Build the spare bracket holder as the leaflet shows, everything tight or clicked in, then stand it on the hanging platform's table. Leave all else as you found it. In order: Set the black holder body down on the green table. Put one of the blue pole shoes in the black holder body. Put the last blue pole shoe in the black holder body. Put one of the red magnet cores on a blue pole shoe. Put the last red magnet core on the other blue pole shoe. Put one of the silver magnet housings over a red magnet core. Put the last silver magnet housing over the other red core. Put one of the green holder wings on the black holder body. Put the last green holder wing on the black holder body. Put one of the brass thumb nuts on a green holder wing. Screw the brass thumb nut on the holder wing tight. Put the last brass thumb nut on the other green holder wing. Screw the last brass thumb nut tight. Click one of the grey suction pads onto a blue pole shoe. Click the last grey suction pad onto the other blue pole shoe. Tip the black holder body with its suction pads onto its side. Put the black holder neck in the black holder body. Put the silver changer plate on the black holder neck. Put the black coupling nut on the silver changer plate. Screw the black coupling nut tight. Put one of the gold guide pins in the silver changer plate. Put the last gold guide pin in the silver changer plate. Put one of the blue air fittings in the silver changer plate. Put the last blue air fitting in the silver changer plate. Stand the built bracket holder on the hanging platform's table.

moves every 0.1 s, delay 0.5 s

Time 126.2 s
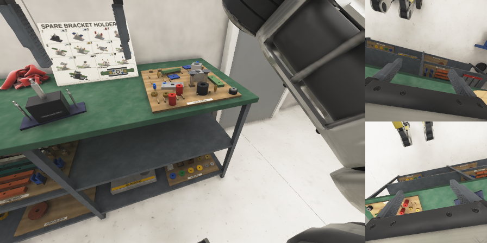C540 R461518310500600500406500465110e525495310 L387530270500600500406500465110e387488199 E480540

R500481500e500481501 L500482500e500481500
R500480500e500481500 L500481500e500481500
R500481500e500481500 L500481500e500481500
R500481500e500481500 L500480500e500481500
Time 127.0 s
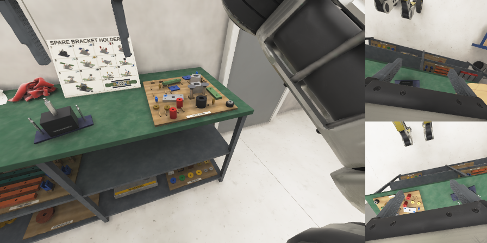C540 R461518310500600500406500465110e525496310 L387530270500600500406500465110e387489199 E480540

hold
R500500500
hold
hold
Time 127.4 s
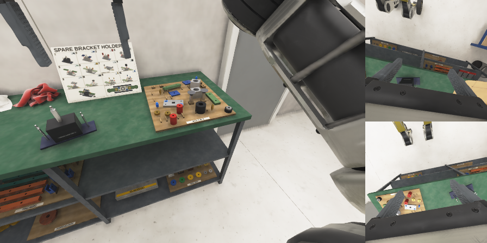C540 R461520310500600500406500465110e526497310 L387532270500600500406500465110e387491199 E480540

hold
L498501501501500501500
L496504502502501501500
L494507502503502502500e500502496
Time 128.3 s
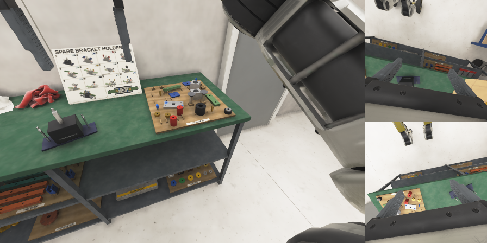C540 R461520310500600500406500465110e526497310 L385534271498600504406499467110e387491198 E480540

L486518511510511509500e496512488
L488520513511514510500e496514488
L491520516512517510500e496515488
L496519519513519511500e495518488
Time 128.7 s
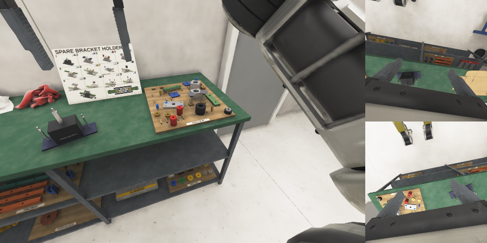C540 R461520310500600500406500465110e526497310 L380539274491599513403495475110e385494195 E480540

L503517522515521512500e495519489
L508509526517524514500e496518490
L508493531519525518500e497515492
L508474535523524523500e499509493
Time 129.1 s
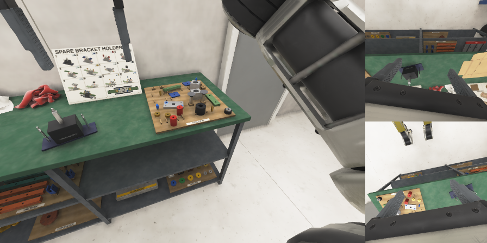C540 R461520310500600500406500465110e526497310 L374548279482593532402483494110e384500190 E480540

L511459535525525526500e500506493
L517450531526526528500e501504493
L521446525527525529500e501506493
L521446517527522527500e501507492
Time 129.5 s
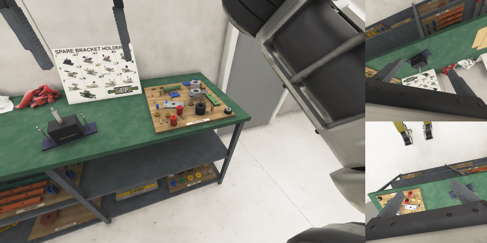C540 R461520310500600500406500465110e526497310 L377549293479573566414454523110e382507186 E480540

L518451509525519524500e501507492
L518458502523518522500e500510493
L522465497520519522500
L528475492516521523500
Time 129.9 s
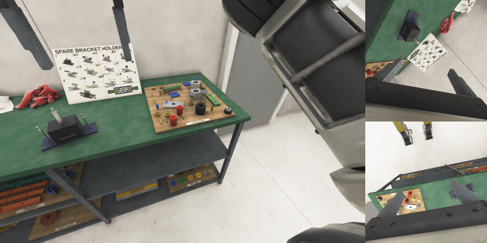C540 R461520310500600500406500465110e526497310 L384527306487532594453415522110e382510183 E480540

L532486488513522524500e500509495
L534497484510522525500e499512495
L533509481506522525500e499511496
L530520479502522526500e499510497
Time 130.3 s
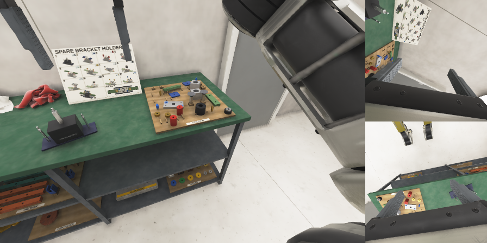C540 R461520310500600500406500465110e526497310 L392512306507502600485401503110e382513180 E480540

L525530477499521527500e500508497
L519539476495519527500e500508498
L511545475492518526500e499509499
L503548475490517526500e498509500
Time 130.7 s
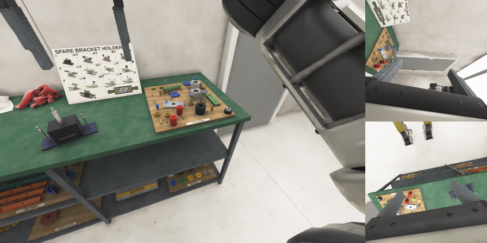C540 R461520310500600500406500465110e526497310 L407510300540496591521403487110e383517177 E480540

L496550474488514526500e499507500
L489550474486512525500e498509500
L482548473485510524500e498509502
L476545473484508523500e498508503
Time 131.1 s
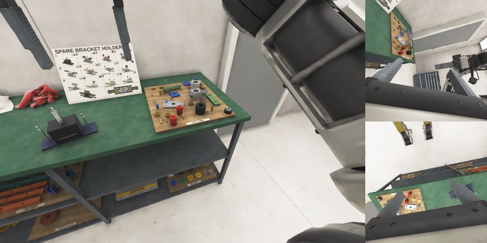C540 R461519310500600500406500465110e526497310 L415526289562523575553417481110e382521176 E480540

L472540473484506522500e499505502
L469534474484504521500e498506502
L468530475484502520500e498506503
L468524476485501519500e498504503
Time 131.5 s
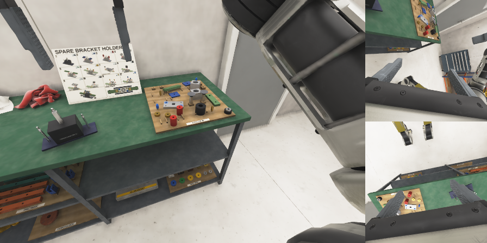C540 R461520310500600500406500465110e526497310 L411548277559559555577439483110e382525176 E480540

L469519477485500517500e498504503
L470514479487499515500e498504503
L473511480488499514500e499503501
L476507482489499512500e498503502
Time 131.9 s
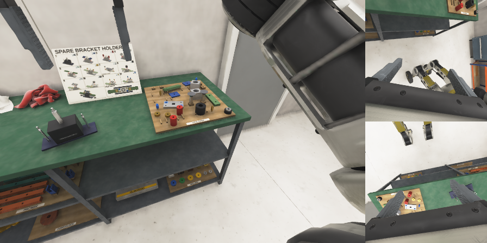C540 R461520310500600500406500465110e526497310 L398563266539586533592463490110e382527176 E480540

L480505485491498510500e499502502
L483503488493498509500e499502501
L486502489494498507500e499503501
L490501492495499505500
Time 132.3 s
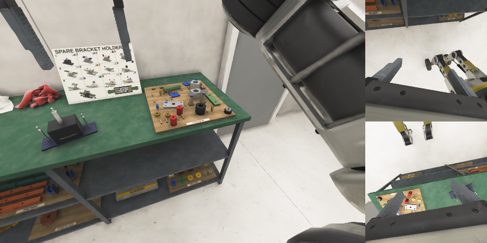C540 R461520310500600500406500465110e526497310 L385570256516598514599484496110e381529177 E480540

L494501495497499503500
hold
L499500499
hold
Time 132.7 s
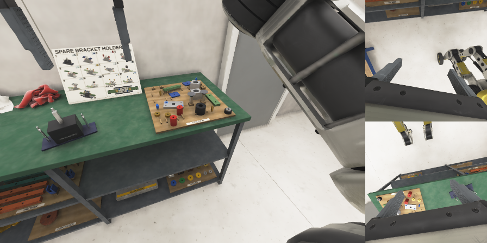C540 R461520310500600500406500465110e526497310 L376572249502600502600498500110e381530177 E480540

hold
hold
B500500497
B500500487
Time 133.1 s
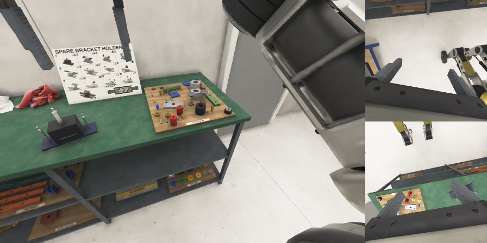C540 R461520310500600500406500465110e526497310 L375572248500600500600500501110e381530177 E480540

B500500473
R501500501 L501500502 B500500459
B500500447
B500500437
B500500432
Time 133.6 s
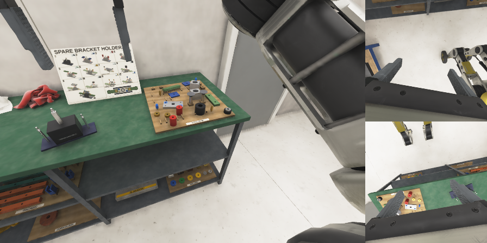C540 R461520310500600500406500465110e525497311 L375572248501600500600499501110e381530176 E480540

R501500500 B500500430
L500500501 B500500431
B500500436
L500500500 B500500445
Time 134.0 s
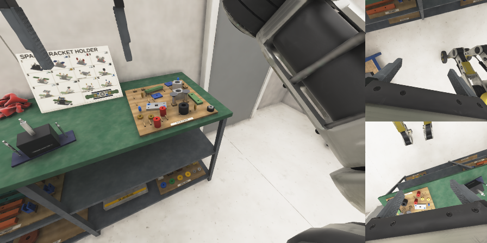C540 R461520310500600500406500465110e523497311 L375572249501600500600499501110e382530174 E480540

B500500456
R499500499 L500500499 B500500468
L500500499 B500500483
B503500495
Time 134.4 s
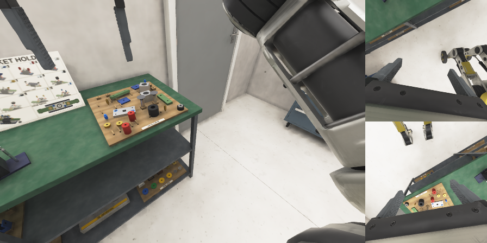C540 R461520310500600500406500465110e526497310 L375572249501600500600499501110e380530178 E480540

R499500499 L499500498 B510500501
R499500501 B522500501
B533500500
B543500500
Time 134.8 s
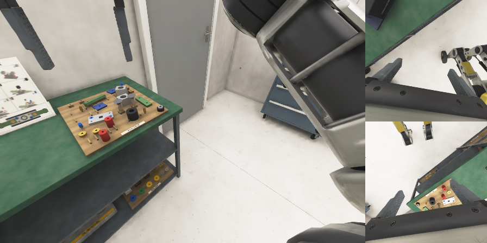C540 R461520310500600500406500465110e526497310 L375572249500600500600500501110e380530178 E480540

B551500500
B558500500
B562500500
B564500500
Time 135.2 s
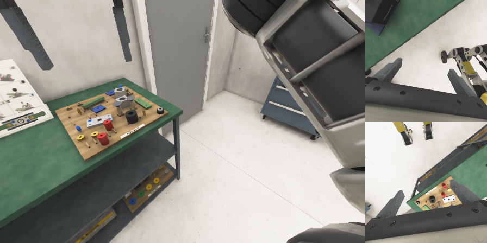C540 R461519310500600500406500465110e526497311 L375572248500600501600500501110e381530178 E480540

B564500500
B563500500
B559500500
B553500500
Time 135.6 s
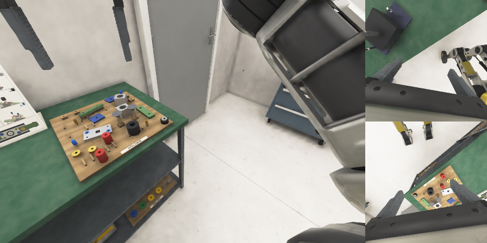C540 R461520310500600500406500465110e526497310 L375572248500600500600500501110e381530177 E480540

B545500500
B536500500
B526500500
L500499499500500501500 B514500500
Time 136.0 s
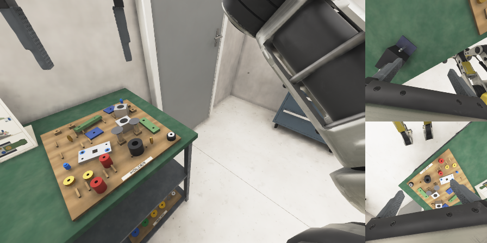C540 R461520310500600500406500465110e527497307 L375572248501600500600499501110e382530174 E480540

B504500501
B500500506
B499500515
L500501501 B500500525
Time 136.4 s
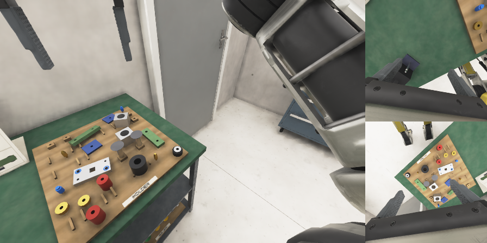C540 R461520310500600500406500465110e526497309 L375572248500600500600500501110e381530176 E480540

R499500500 L500501499 B501500534
R499500499 B501500542
B500500549
B500500556
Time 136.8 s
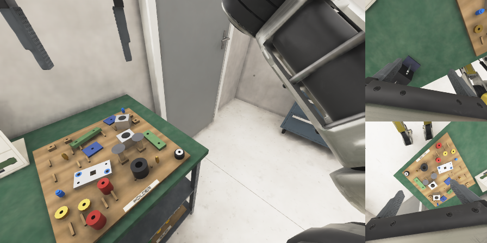C540 R461520310500600500406500465110e527497310 L375572248500600500600500501110e380530179 E480540

B500500562
B500500568
R499500500 L500500499 B500500572
B500500576
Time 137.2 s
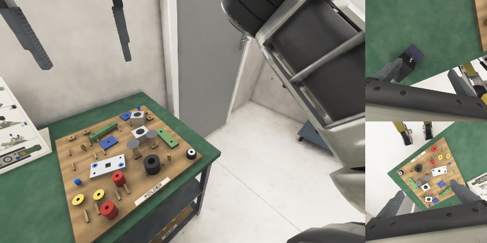C540 R461520310500600500406500465110e525497310 L375572248500600500600500501110e381530177 E480540

B500500578
B500500579
B500500580
B500500579
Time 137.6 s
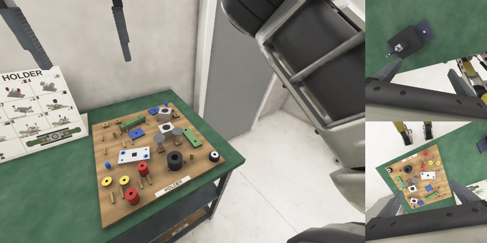C540 R461520310500600500406500465110e528497309 L375572248500600500600500501110e380530181 E480540

B500500577
B500500574
B500500571
B500500566
